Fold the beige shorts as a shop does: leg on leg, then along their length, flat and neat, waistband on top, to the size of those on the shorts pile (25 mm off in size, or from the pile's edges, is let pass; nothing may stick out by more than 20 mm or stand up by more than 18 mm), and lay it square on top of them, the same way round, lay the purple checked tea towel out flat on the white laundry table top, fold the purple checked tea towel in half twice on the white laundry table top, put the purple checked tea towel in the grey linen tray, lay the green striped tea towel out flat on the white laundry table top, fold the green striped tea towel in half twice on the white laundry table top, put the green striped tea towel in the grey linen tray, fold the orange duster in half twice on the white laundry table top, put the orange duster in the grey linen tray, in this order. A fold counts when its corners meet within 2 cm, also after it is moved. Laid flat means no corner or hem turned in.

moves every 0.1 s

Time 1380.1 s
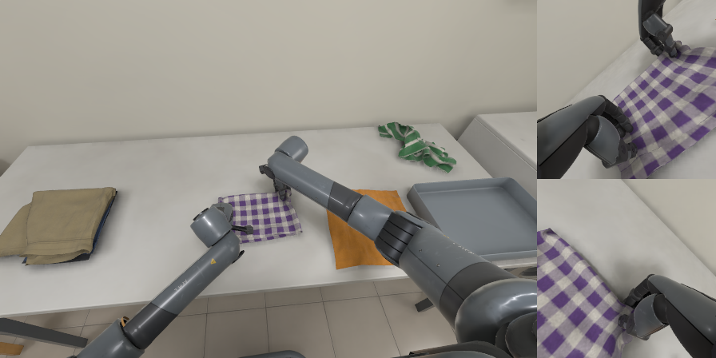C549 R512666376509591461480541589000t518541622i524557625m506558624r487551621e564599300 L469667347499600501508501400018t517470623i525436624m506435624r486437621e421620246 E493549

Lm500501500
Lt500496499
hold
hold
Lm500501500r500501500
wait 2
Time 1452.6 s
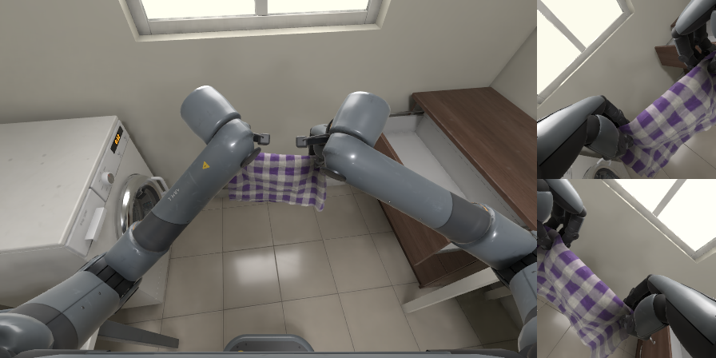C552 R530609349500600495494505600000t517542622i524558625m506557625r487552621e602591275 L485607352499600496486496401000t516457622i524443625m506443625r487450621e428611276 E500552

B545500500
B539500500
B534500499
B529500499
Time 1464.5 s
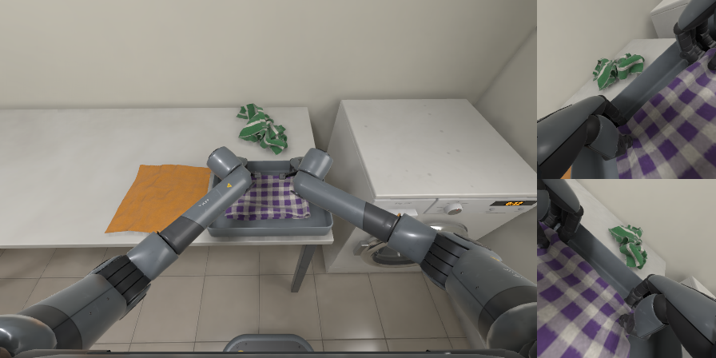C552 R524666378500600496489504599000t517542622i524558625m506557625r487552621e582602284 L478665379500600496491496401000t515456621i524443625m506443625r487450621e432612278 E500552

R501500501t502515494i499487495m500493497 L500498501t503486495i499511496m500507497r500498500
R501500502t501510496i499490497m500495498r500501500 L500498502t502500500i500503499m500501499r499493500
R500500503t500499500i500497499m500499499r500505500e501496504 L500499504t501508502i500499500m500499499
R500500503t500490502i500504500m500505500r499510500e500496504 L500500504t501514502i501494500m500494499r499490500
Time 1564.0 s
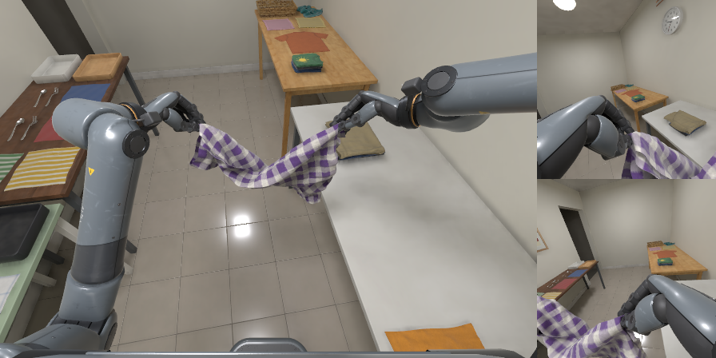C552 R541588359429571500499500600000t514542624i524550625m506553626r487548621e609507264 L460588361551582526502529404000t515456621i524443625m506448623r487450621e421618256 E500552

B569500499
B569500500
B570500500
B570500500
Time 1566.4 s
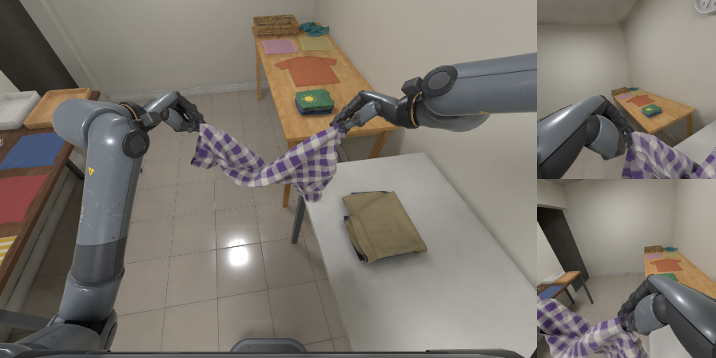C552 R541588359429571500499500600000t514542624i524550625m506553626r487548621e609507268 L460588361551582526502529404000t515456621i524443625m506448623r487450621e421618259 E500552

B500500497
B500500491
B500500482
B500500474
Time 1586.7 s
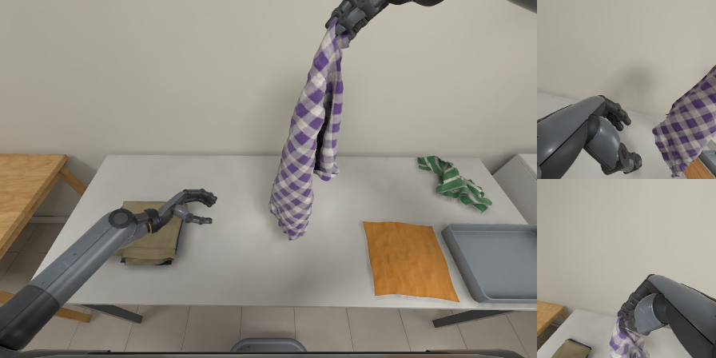C552 R527536355430571501501500600000t515542624i524550625m506552626r487548621e621533267 L458646339591542499499500400051t516487624i527420625m506419625r484419621e390601233 E500552

hold
hold
hold
hold
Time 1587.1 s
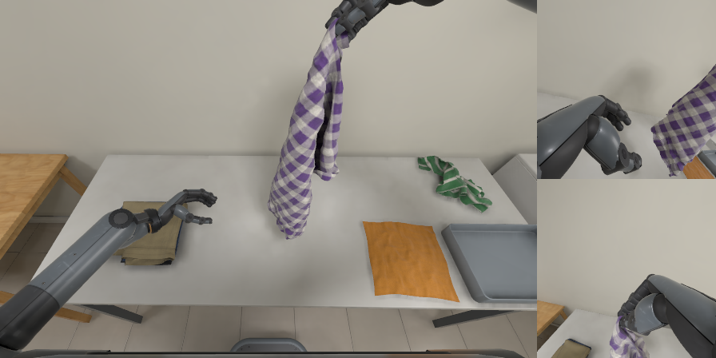C552 R527536355430571501501500600000t515542624i524550625m506552626r487548621e621533267 L458646339591542499499500400051t516487624i527420625m506419625r484419621e390601233 E500552

hold
hold
hold
hold
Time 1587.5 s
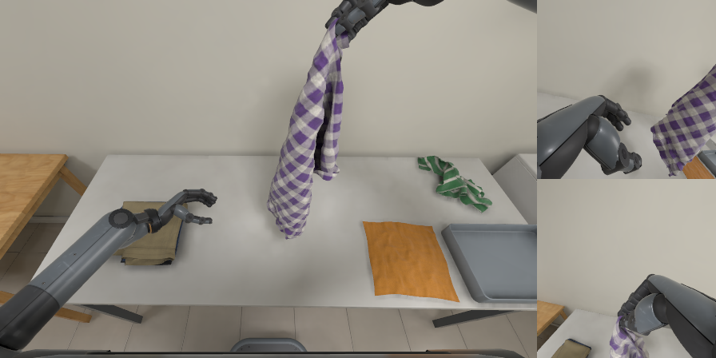C552 R527536355430571501501500600000t515542624i524550625m506552626r487548621e621533267 L458646339591542499499500400051t516487624i527420625m506419625r484419621e390601233 E500552

hold
hold
hold
hold
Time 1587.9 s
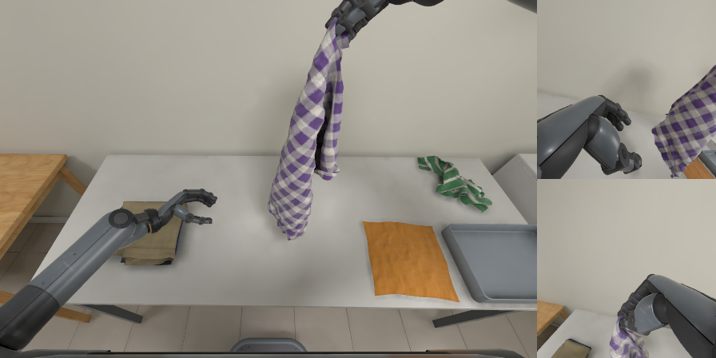C552 R527536355430571501501500600000t515542624i524550625m506552626r487548621e621533267 L458646339591542499499500400051t516487624i527420625m506419625r484419621e390601233 E500552

hold
hold
hold
hold
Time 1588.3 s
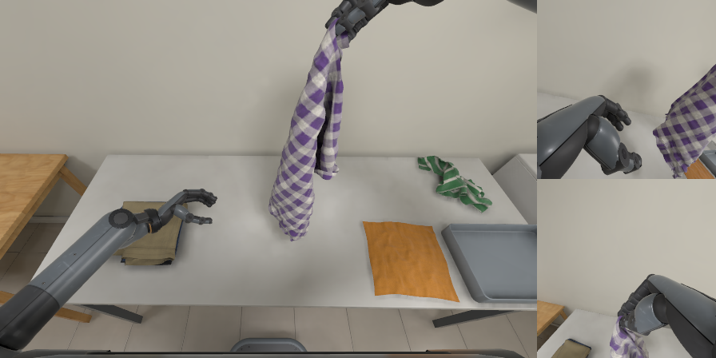C552 R527536355430571501501500600000t515542624i524550625m506552626r487548621e621533267 L458646339591542499499500400051t516487624i527420625m506419625r484419621e390601233 E500552

hold
hold
hold
hold
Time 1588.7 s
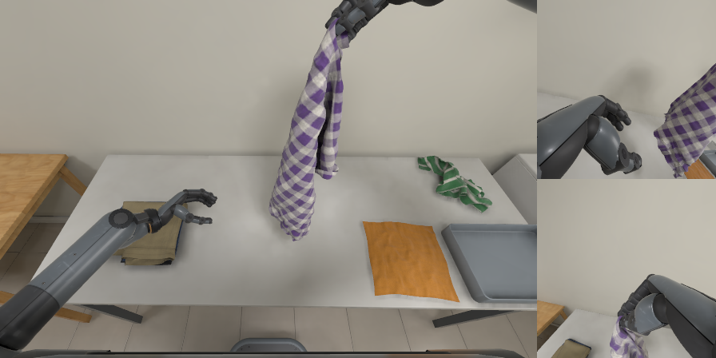C552 R527536355430571501501500600000t515542624i524550625m506552626r487548621e621533267 L458646339591542499499500400051t516487624i527420625m506419625r484419621e390601233 E500552

hold
hold
L504503506
L509506513
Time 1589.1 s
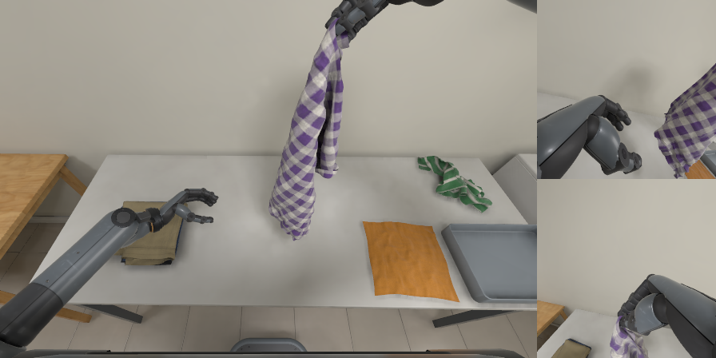C552 R527536355430571501501500600000t515542624i524550625m506552626r487548621e621533267 L459647341591542499498500400051t516487624i527420625m506419625r484419621e391601234 E500552

L515508520
L519511526
L521512528
L521512528
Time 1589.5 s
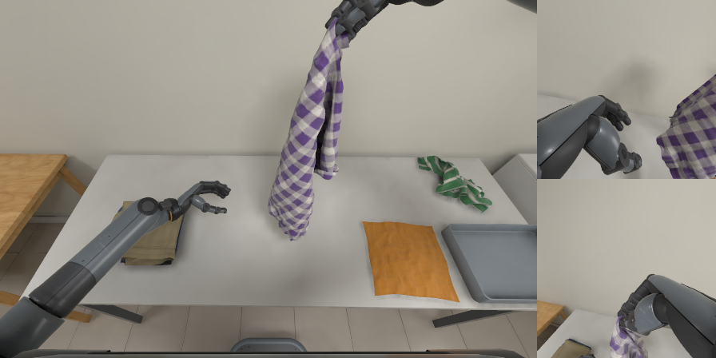C552 R527536355430571501501500600000t515542624i524550625m506552626r487548621e621533267 L467651350591542498498500400051t516487624i527420625m506419625r484419621e396606244 E500552

L520512528
L520512528
L520512527
L519512527
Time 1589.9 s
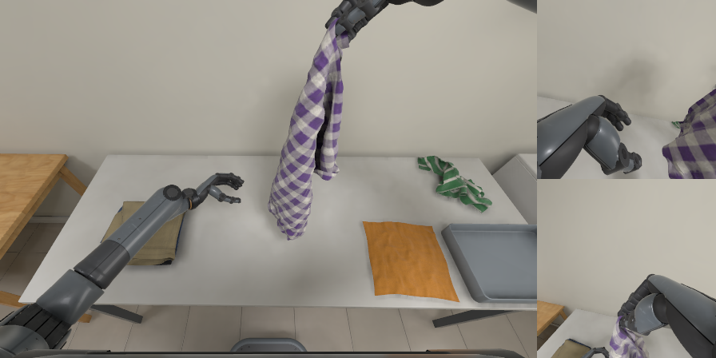C552 R527536355430571501501500600000t515542624i524550625m506552626r487548621e621533267 L477657364591542498498500400051t516487624i527420625m506419625r484419621e406611257 E500552

L517511525
L515509521
L512507516
L508505510
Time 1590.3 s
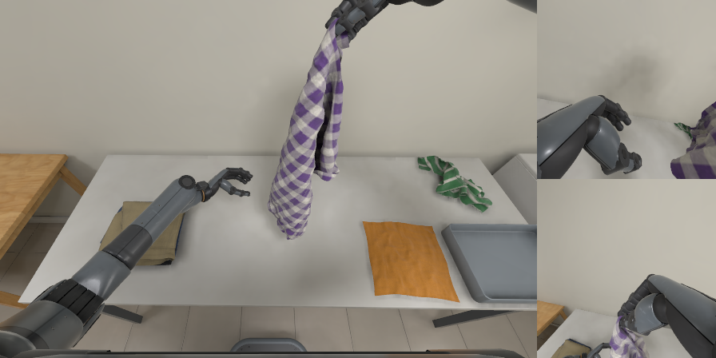C552 R527536355430571501501500600000t515542624i524550625m506552626r487548621e621533267 L483661372591542498498500400051t516487624i527420625m506419625r484419621e414612267 E500552

L504502505
hold
hold
hold
hold
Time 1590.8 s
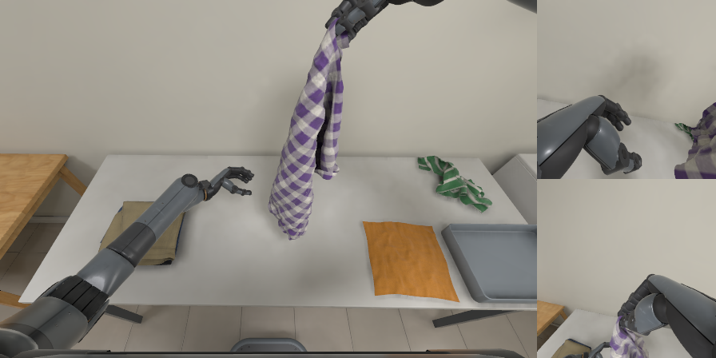C552 R527536355430571501501500600000t515542624i524550625m506552626r487548621e621533267 L484661373591542499498500400051t516487624i527420625m506419625r484419621e416612269 E500552

hold
hold
hold
hold
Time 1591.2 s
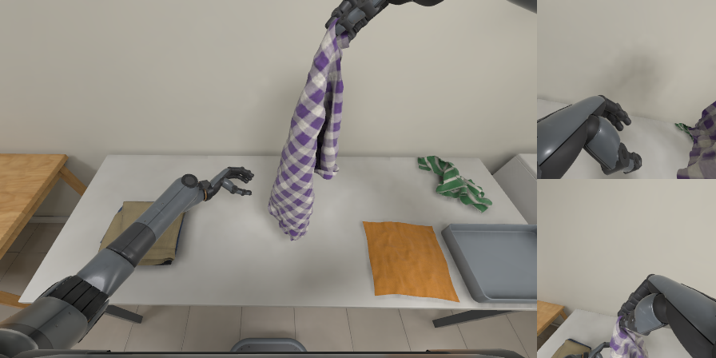C552 R527536355430571501501500600000t515542624i524550625m506552626r487548621e621533267 L484661373591542499498500400051t516487624i527420625m506419625r484419621e416612269 E500552

hold
hold
hold
hold
R500500500500498500500 L499499499
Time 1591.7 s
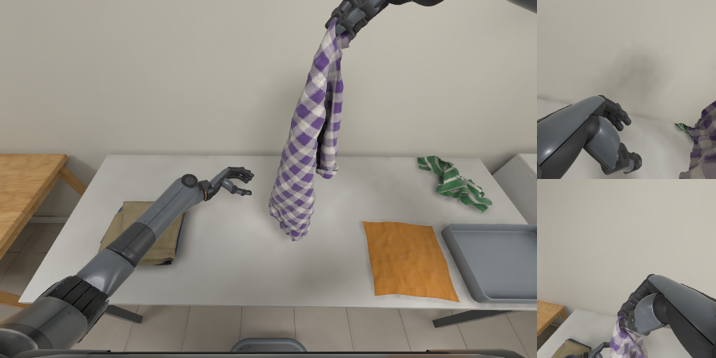C552 R527536355430571500501500600000t515542624i524550625m506552626r487548621e621533267 L484661373591542499498500400051t516487624i527420625m506419625r484419621e416612269 E500552

R500499500500495500500 L499498498
R500499500500492500500 L498497497
R500500500500490500500 L498495496
R501500501500490499500 L497495496499500500500
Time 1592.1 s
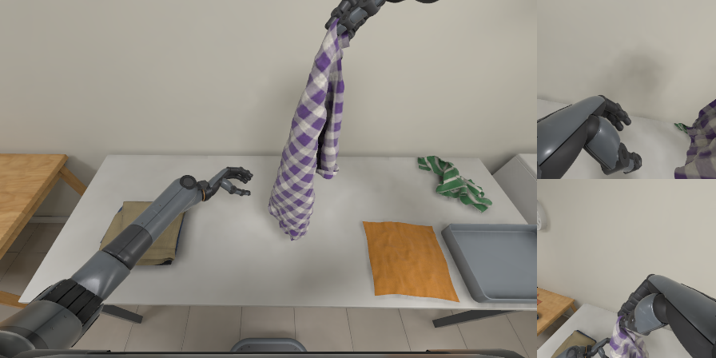C552 R527536355430571493490500599000t515542624i524550625m506552626r487548621e620534269 L483660372591542499499500400051t516487624i527420625m506419625r484419621e414612267 E500552

R501500501501489499500 L498495496m500501500r500501500
R500500500501489499500 L498495495
R500499500500489500500 L498495495t500499500i500501500
R500499500500489500500 L498496495
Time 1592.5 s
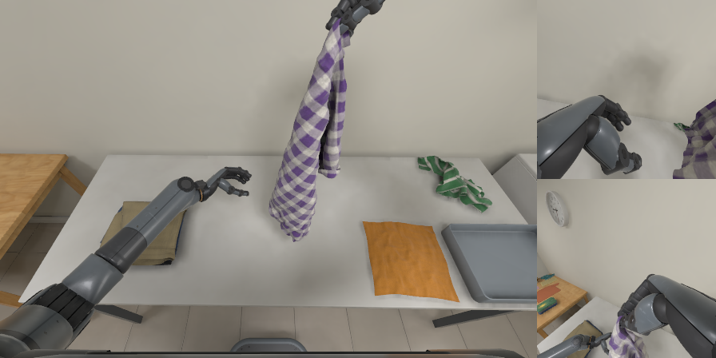C552 R528536355433572480471499596000t515542624i524550625m506552626r487548621e619537274 L482657370591542498498500400050t516487624i527420625m506420625r484420621e411611265 E500552

R500500501500489499500 L499495495e493497497
R500499501500489499500 L499495495e492496497
R500499500500489499500 L499495496
R500500500501489499500 L499495495
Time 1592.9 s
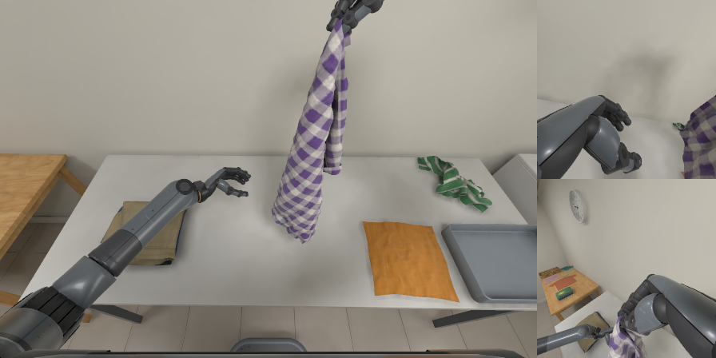C552 R528536355438573470455500590000t514542624i524550625m506552626r487548621e616540279 L482655368591542498498500400049t516486624i527420625m506420625r484420621e408610264 E500552

R500500500501489499500 L499494494m500501500r500501500
R500500500500489499500 L499495494
R500499500500489499500 L499495495
R500499500500490500500 L500494495t500499500i500501500
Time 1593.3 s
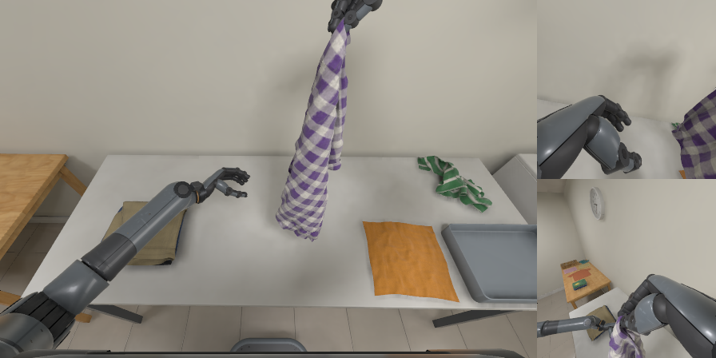C552 R528536355445574460441499581000t514542624i524550625m506552626r487548621e612542285 L481653366591542498498499400049t516486624i527420625m506421625r485421621e406610261 E500552

R500500500500490500500 L500495495t500500499m500501500
R500500500500489499500 L500495494t500499500
R499499500501489499500 L499495494r500501500
R499499499501489499500 L499494494t500499500i500501500
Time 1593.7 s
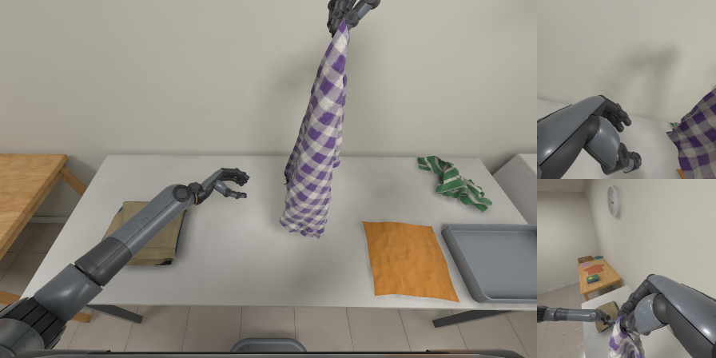C552 R528536354452574453430500572000t514542624i524550625m506552626r487548621e608543291 L481651363591542498498499400048t517485624i526421625m506422625r485421621e404609259 E500552

R499500499500489500500 L500494494
R500500500500489500500 L501495494
R500500500501489499500 L501495494t500499500r500501500
R500499499501489499500 L501495494
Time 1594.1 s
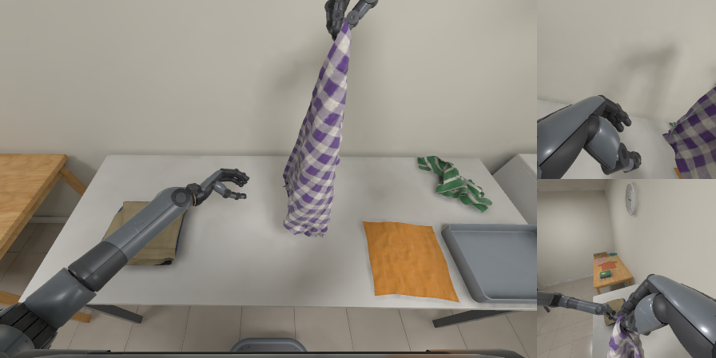C552 R528536354462575446418500557000t514542624i524550625m506552626r487548621e603544296 L481649360591542498498499400046t517484624i526422625m506422625r485422621e402608257 E500552

R499499499500489500500e488496509 L501494494i500501500m500501500
R499500499500489500500 L500494493
R500500499501489500500 L501494493
R500499499501489500500 L501495493
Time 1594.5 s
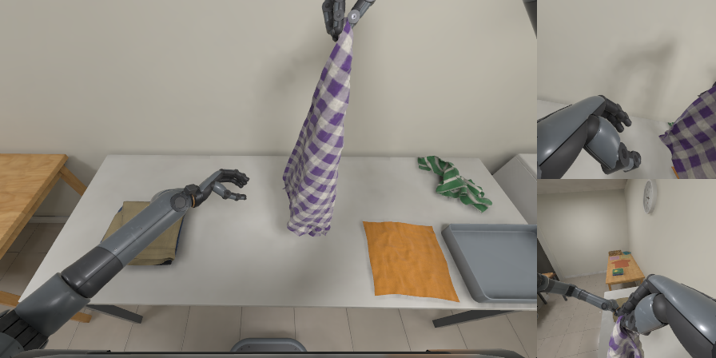C552 R529536353471575441410499543000t514543623i524550625m506553626r487548621e597542300 L481646358591542498498500400045t517484624i526423625m506422625r485422621e400607255 E500552

R500499499500489499500 L502495493t500499500r500501500
R499500499500489499500 L502494493
R499500499501489500500 L501494493500499500500i500501500m500501500
R499500499501489500500 L501494493
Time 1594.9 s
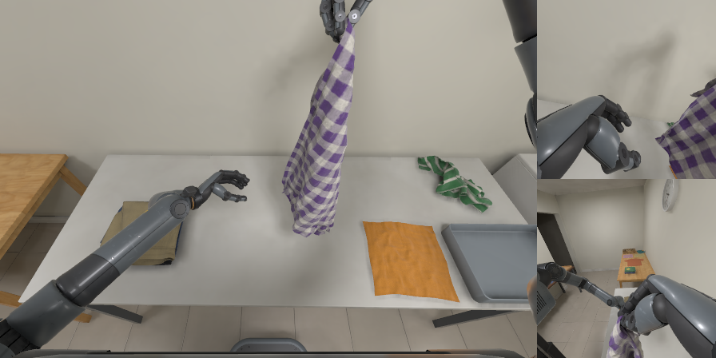C552 R529536353482576437404499527000t514543623i524550625m506553626r487548621e591541304 L482643354591542499499499400044t517483624i526423625m506423625r485423621e399607251 E500552

R500499498501489499500 L502494493
R500500498500489499500 L502494493
R499500498500489500500 L502495493t500499500r500501500
R498500499500490500500e489485503 L502495493
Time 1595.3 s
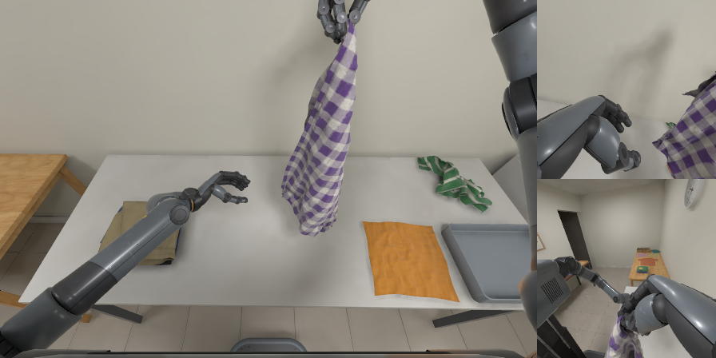C552 R529536352493576435401499510000t514543623i524550625m506553626r487548621e584539308 L483641351591542499499499400043t517483624i526424625m506423625r485423621e398608248 E500552

R499499499501491500500e494477499 L502496494
R500499499501494500500e497479497 L501496495
R501499499500496500500e496484498 L501498496
R501500499e498491499 L501499498
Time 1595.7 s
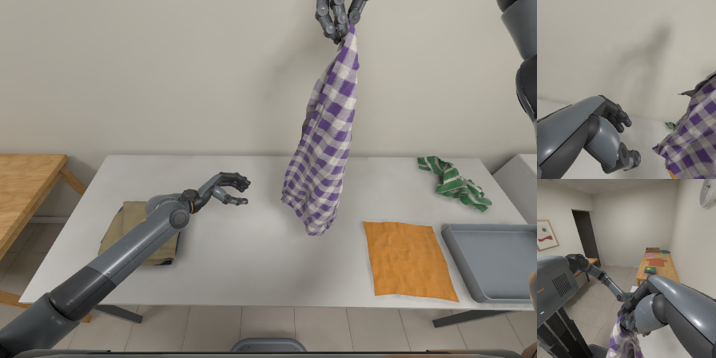C552 R529536352499576435400500502000t514543623i524550625m506553626r487548621e582531307 L483640350591542499499499400043t517483624i526424625m506423625r485424621e398608247 E500552

hold
hold
hold
hold
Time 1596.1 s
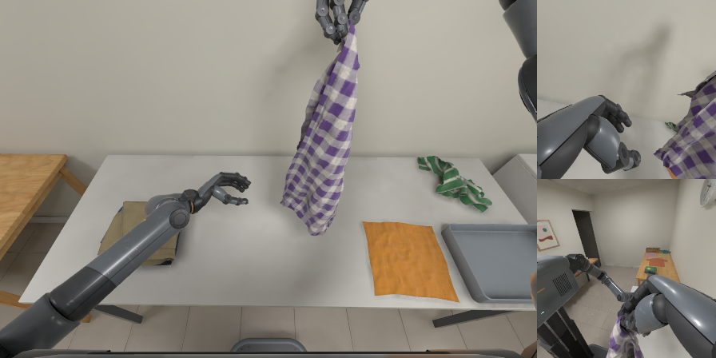C552 R529536352499576435400500502000t514543623i524550625m506553626r487548621e582530307 L483640350591542499499499400043t517483624i526424625m506423625r485424621e398608246 E500552

R500499499
hold
hold
hold
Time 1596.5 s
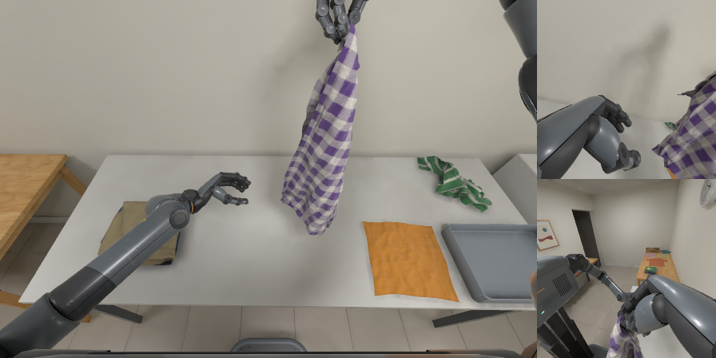C552 R529536352498576435400500502000t514543623i524550625m506553626r487548621e582530307 L483640350591542499499500400043t517483624i526424625m506423625r485424621e398608246 E500552

hold
hold
hold
hold
